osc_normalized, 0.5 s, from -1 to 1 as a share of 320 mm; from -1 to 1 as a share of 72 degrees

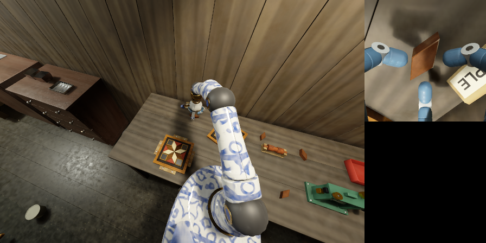R 573 282 826, 1 -1 -100, 100 5 1, 45, tips 0 -30 132, 26 15 133, -26 15 133. Base. Camera 7 175 1583, 52 19 -83, 34 -94 0

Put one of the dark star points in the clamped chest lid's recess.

[0.000, -0.001, -0.019, 0.002, 0.002, -0.004, 0.39, 0.000, 0.007, 0.001, 0.000, 0.000, 0.000, 0.002, -0.003, 0.000, 0.000, 0.000, 0.000]
